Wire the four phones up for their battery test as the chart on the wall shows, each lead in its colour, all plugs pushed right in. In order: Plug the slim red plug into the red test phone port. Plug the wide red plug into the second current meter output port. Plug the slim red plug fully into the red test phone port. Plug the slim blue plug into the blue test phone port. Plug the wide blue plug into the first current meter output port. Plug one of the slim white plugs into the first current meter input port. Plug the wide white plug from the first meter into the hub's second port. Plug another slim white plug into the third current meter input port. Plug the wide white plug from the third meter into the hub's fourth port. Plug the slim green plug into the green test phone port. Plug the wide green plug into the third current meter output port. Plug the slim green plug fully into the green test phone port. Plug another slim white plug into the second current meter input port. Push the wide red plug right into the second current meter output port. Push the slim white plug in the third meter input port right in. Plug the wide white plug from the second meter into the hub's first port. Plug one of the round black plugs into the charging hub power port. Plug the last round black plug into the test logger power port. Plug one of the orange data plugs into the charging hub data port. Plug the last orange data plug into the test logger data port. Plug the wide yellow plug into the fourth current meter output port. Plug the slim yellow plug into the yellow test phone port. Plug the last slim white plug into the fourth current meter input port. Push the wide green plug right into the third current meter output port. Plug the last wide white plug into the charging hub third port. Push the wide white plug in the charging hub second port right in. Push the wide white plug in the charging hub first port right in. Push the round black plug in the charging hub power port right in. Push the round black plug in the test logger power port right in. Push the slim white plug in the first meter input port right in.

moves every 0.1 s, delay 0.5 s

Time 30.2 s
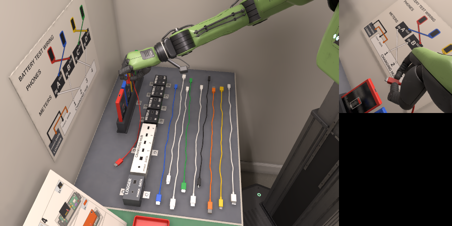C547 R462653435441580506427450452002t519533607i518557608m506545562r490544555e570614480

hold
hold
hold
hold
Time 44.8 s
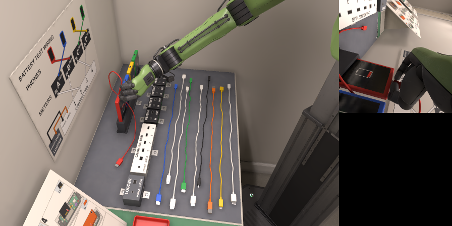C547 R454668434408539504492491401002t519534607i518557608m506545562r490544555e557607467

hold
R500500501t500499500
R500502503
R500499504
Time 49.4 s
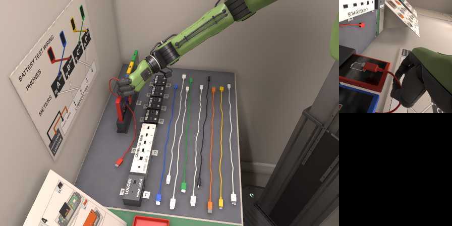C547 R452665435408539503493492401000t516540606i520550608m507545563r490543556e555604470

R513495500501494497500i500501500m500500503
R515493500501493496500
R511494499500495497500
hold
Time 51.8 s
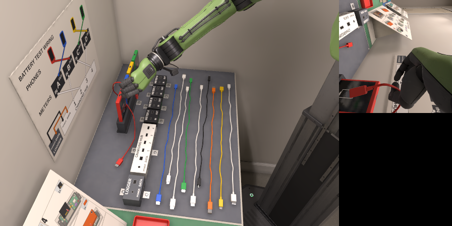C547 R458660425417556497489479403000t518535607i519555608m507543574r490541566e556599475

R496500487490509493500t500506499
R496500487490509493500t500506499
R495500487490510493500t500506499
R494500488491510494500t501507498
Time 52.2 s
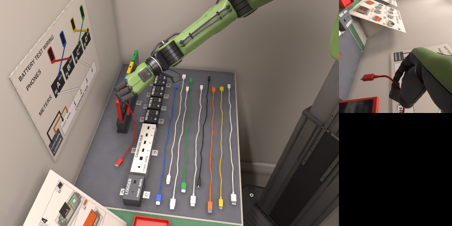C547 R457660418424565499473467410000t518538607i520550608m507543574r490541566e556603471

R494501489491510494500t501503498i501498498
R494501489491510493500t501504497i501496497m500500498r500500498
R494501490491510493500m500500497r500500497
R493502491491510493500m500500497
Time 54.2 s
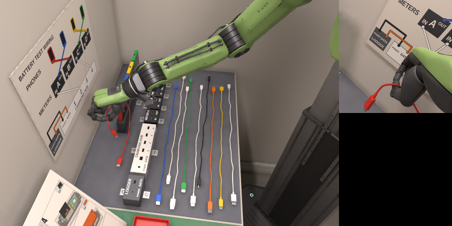C547 R444666399463592491409462486000t517541608i519551608m507543569r490542561e548621443

hold
hold
hold
hold
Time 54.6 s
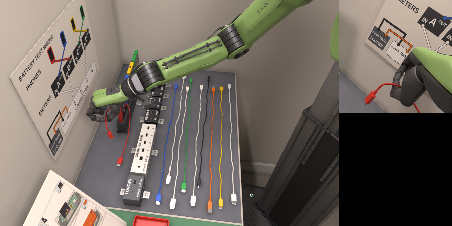C547 R443666399463593491408462487000t517541608i519551608m507543569r490542561e548621442

hold
hold
hold
hold
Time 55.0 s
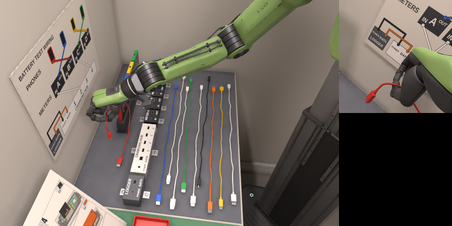C547 R443666399463593491408462487000t517541608i519551608m507543569r490542561e548621442

hold
hold
hold
hold
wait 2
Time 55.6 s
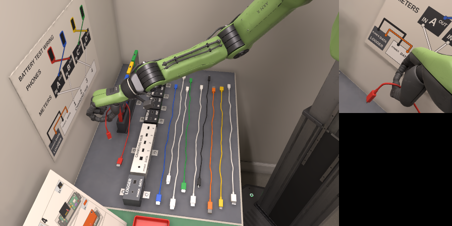C547 R443666399463593491408462487000t517541608i519551608m507543569r490542561e548621442

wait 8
R501502500
R501508500e500509500
R500517499e500518500
R500523499e500523499
R500526500e500523498
R500526500e500522499
R500523500e500522499
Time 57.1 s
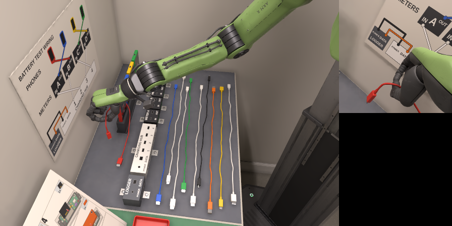C547 R443666399463593491408462487000t517541608i519551608m507543569r490542561e548621442

R500518499e500521501
R501511500e500516503
R501503500
hold
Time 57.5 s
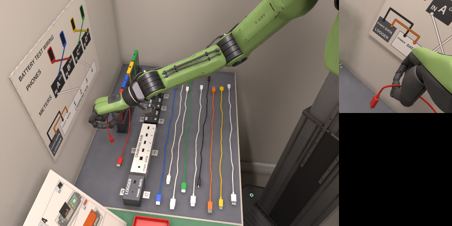C547 R443675399463593491408463487000t517541608i519551608m507543569r490542561e548630441

hold
hold
hold
hold
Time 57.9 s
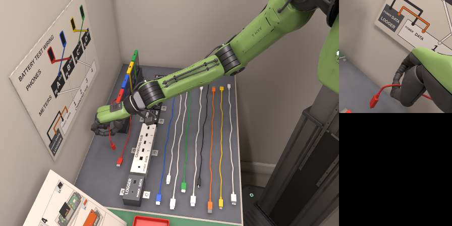C547 R443683399463593491408462487000t517541608i519551608m507543569r490542561e548638442

hold
R500500500
hold
hold
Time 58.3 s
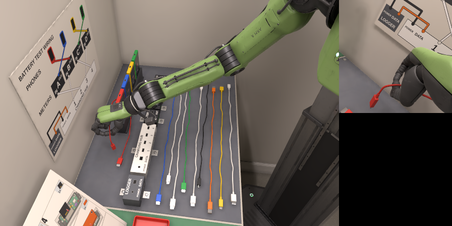C547 R443683399463593491408462487000t517541608i519551608m507543569r490542561e548638442

hold
hold
hold
hold
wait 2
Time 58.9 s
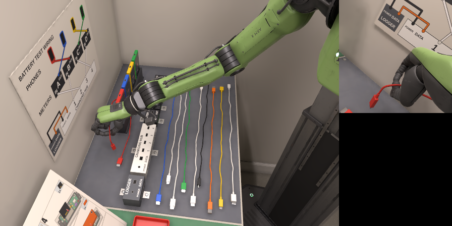C547 R443683399463593491408462487000t517541608i519551608m507543569r490542561e548638442

R492506491500503496500
R483512482501505493500
R479515475501503493500
R481516476500501495500
R489515486499501496500
R496514497499502497500
R500514506500503496500
R501514510500504496500
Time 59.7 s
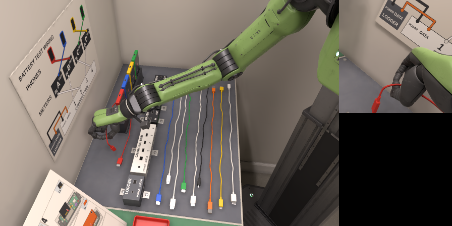C547 R440686396468594493406467491000t517541608i519551608m507543569r490542561e544640435

R501513514500505496500
R503512518500505497500
R504511520500505497500
R505510520500506496500
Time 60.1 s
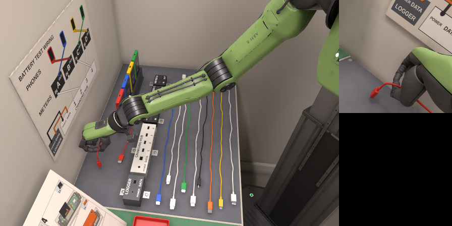C547 R435693390474596493404473493000t517541608i519551608m507543569r490542561e538639424

R504508518500506496500
R503506515501505497500
R502503509501503498500
hold
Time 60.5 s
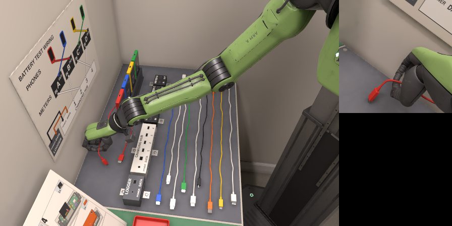C547 R436699395479598494402479499000t517541608i519551608m507543569r490542561e537639424

hold
R500500500
hold
hold
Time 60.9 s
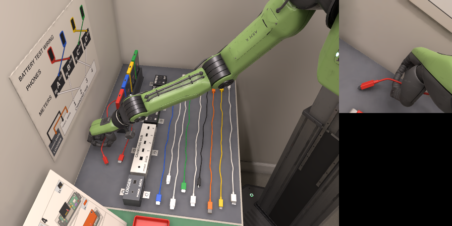C547 R438702403484599496402484507000t517541608i519551608m507543569r490542561e537638427

hold
Rt501503498i501497498
Rt500495500i499506500m500500502r500499502
Rt498484500i497518500m499500504r500499504
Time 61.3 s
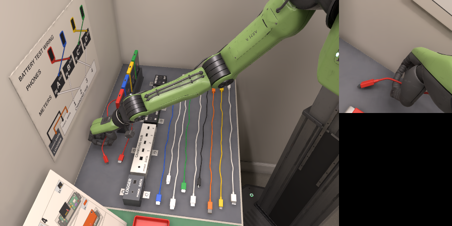C547 R438703404484599496402485508000t517541608i519551608m507543569r490542561e537638427

Rt498479500i498523500m499500505r500499505
Rt500483500i498518499m500500502
Rt501490500i499509499m500500502
Rt501496499
hold
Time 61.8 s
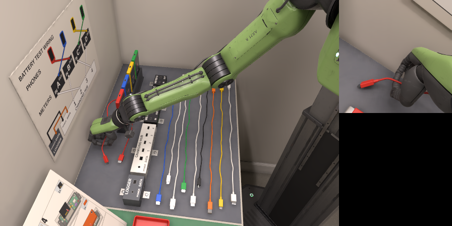C547 R438703404484599496402485508000t517540607i520552608m507543569r490541561e537638427

hold
hold
hold
hold
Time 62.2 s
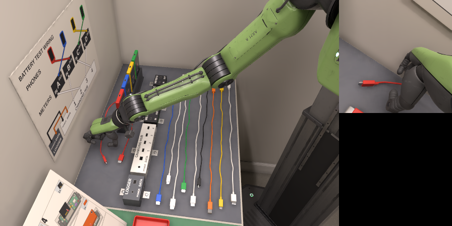C547 R438703404484599496402485508024t516520608i517575608m506543573r490540566e537638427

hold
R501496500
R502492499
R503490496
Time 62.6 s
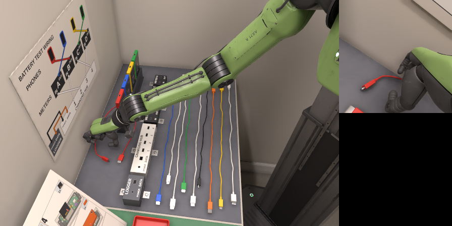C547 R438703404484599496402485508026t517518607i516575608m506543574r490540566e537638427

R503491491
R502495486499499499500
R501499483499499499500
R500500487499499499500
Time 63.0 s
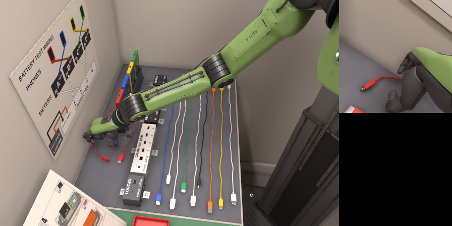C547 R438702404484599497402485508026t517518607i516575608m506543574r490540566e537638427

hold
hold
hold
hold
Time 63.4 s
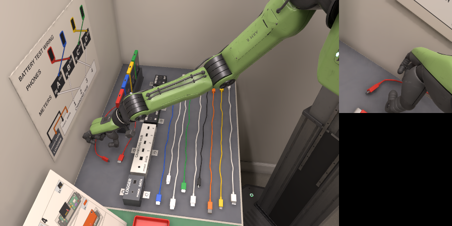C547 R439699400485599496401485508026t517518607i516575608m506543574r490540566e538639427

R498488498501496504500t499496502i499504502
R496474495502492509500t498491510i499509512
R495458491504488513500t498491512
R495447486505485516500
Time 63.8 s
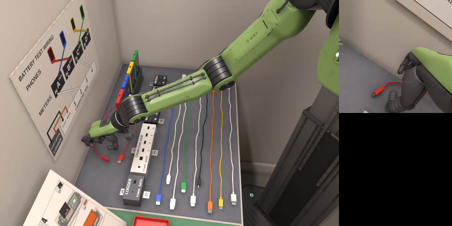C547 R439699397486599495401486507026t517518607i516575608m506543574r490540566e538639425

R496442483506485517500i500503502
R500442482504487516500i500502501
R503441483501492512500t501499501
R505444485497498508500
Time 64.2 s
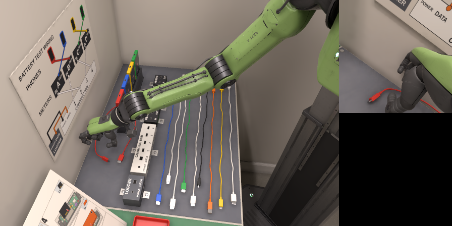C547 R438691396478597496403478499035t515512613i515582615m506543574r490540566e539639427

R504455492491507500500
R502469499486515492500t500499500
R499484504485519489500
R498494507485520488500
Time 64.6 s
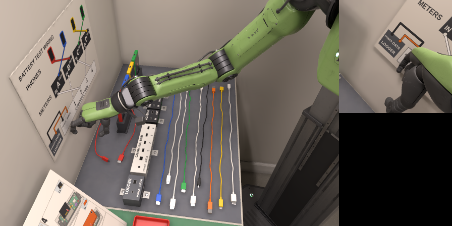C547 R436666389456590496413456478041t515508619i515586620m506543574r490540566e541638434

R499500509486521487500
R499502510487522487500
R499504510487522488500
R500505510488522489500
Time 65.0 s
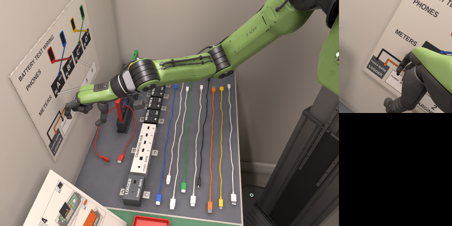C547 R437649386458590489410457496043t515507620i515587620m506543574r490540566e538636436

R502505511489523489500
R502505510490523490500
R502504508492518492500
R502502505496512495500
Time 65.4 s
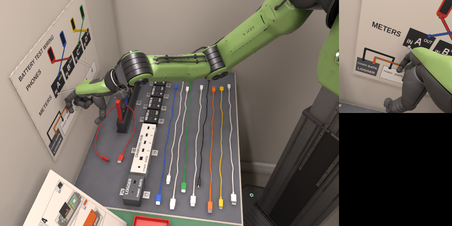C547 R437649390470593480408477533043t515507620i515587620m506543574r490540566e533634432

R501500503498506497500
hold
hold
hold
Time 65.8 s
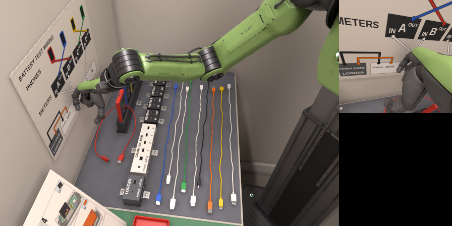C547 R438652394477594473422499563043t515507620i515587620m506543574r490540566e529633428

R500502500
R500509500e501509501
R501517500e501518501
R500524500e501523500
R499526500e502523500
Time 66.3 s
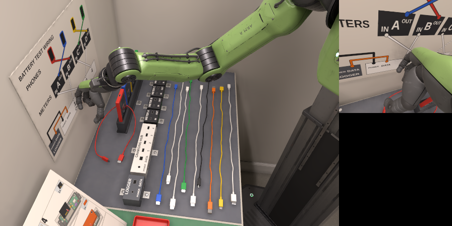C547 R438652395478594472428503569043t515507620i515587620m506543574r490540566e528632427

R500524499e501522500
R501521499e501522500
R501520499e500521500
R500517500e499520500
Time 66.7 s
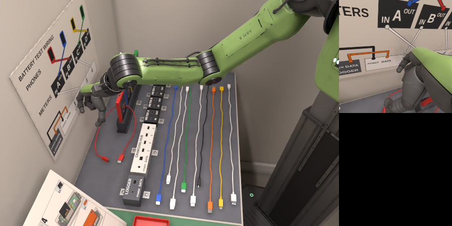C547 R439657395478594472428503569043t515507620i515587620m506543574r490540566e528635427

R500509500e498514500
hold
hold
hold
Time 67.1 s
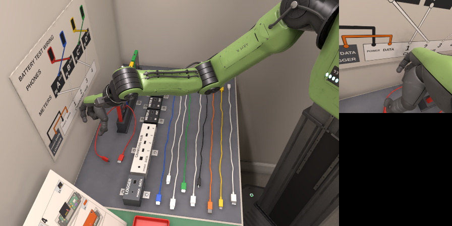C547 R439668395478594472427504569043t515507620i515587620m506543574r490540566e528645427

hold
R496504505498504502500
R493509509495509502500
R495518508493515495500
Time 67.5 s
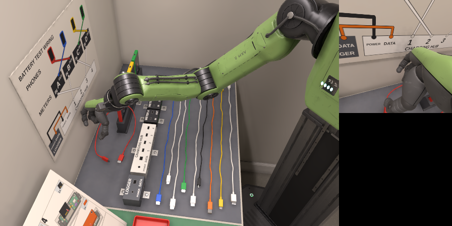C547 R439671395478594472428503569043t515507620i515587620m506543574r490540566e528651427

R499526504493520488500
R504530497494521483500
R510529491495520480500
R516527486496518478500
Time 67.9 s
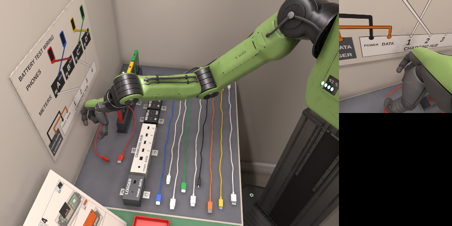C547 R437672396476593471430504572043t515507620i515587620m506543574r490540566e528651428

R519526483497516478500
R516523484499511483500
R512518489499506489500
R507510495500503495500
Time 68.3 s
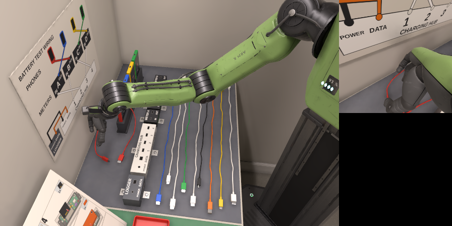C547 R438683396484593468455523587043t515507620i515587620m506543574r490540566e524649421

hold
hold
hold
R498505496499501500500
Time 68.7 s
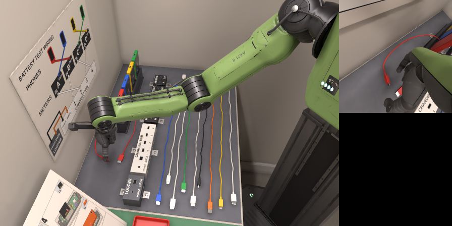C547 R446694389504594466482534592043t515507620i515587620m506543574r490540566e519645409

R498510493499502499500
R499510495
R499507498
R500504500500500501500
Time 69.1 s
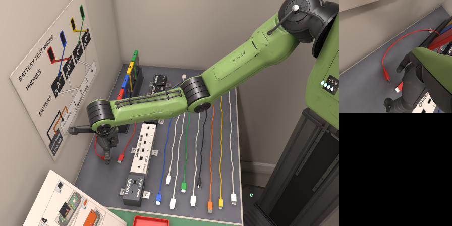C547 R447695389506594465484535592043t515507620i515587620m506543574r490540566e518645407

hold
R500500500500500500500
hold
hold
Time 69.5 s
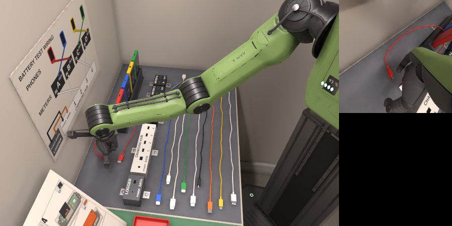C547 R446699387506593464486536592043t515507620i515587620m506543574r490540566e518644405

hold
R501502500
R501505500
R500506500
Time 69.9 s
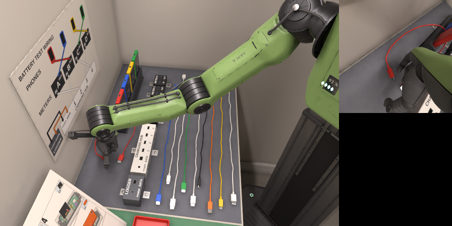C547 R446699387506593464486537592043t515507620i515587620m506543574r490540566e518644405

R500505500
R500504500
R500505500
hold
hold
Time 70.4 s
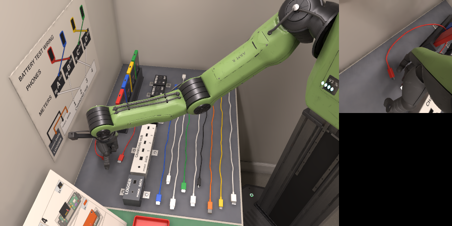C547 R446700387506593464486537592043t515507620i515587620m506543574r490540566e518644405

R499500496499498501500
R498499492499497501500i500501500
R497499489498496500500
R496499489498496500500
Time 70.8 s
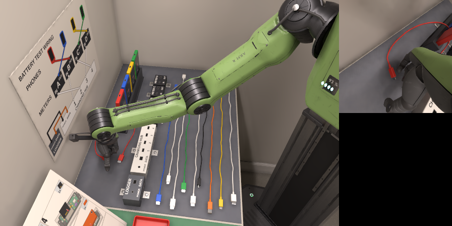C547 R446702387506593464486537592043t515507620i515586620m506543574r490540566e518644404

R496499490498495501500
R496499491498494501500
R496499491499493501500
R496498492499493501500
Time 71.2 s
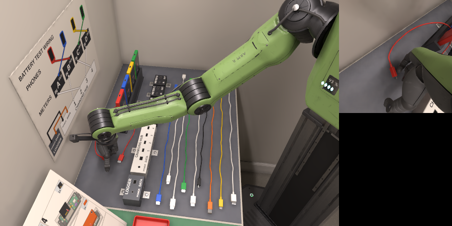C547 R446702386506593463484537591043t515507620i515587620m506543574r490540566e518644404

R498493496500496500500
R500486500501500499500
R500478501501500500500
R499475499
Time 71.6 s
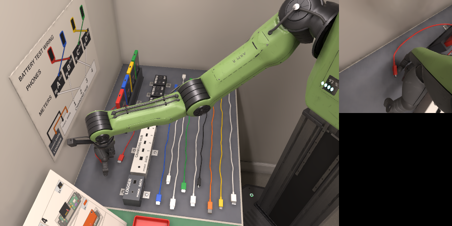C547 R444702381508592461477540589043t515507620i515587620m506543574r490540566e517643402

R500484498500499500500
R500494498
hold
hold
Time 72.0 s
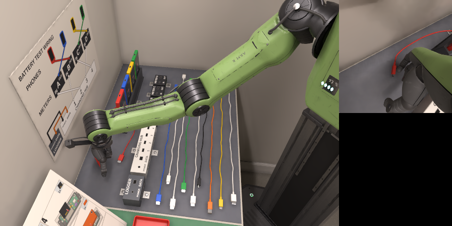C547 R443699380510592461472540587043t515507620i515587620m506543574r490540566e516642401

R495491508501501503500t500502497i500495494
R490481519502502506500t501511488i501488488
R487472533503503510500t501512487i501489488
R486466543505504513500t501510490i501490493
